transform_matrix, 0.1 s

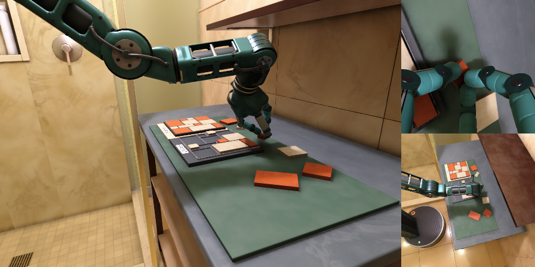R 669 -89 57, 58 10 -81, 54 -79 29, 10, tips 0 -18 153, 4 2 148, -15 9 153. Base. Camera 212 -599 271, 43 85 -31, 89 -46 -5
matrix: 0.606 0.544 0.580 0.669 0.609 -0.787 0.103 -0.089 0.513 0.291 -0.808 0.057; gripper: 0.010; thumb: 0.000 -0.018 0.153; index: 0.004 0.002 0.148; middle: -0.015 0.009 0.153
base: 0.000 0.000 0.000

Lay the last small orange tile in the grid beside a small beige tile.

matrix: 0.642 0.495 0.586 0.645 0.570 -0.819 0.067 -0.063 0.513 0.291 -0.808 0.074; gripper: 0.000; thumb: 0.000 -0.012 0.150; index: 0.005 0.003 0.149; middle: -0.005 0.003 0.148
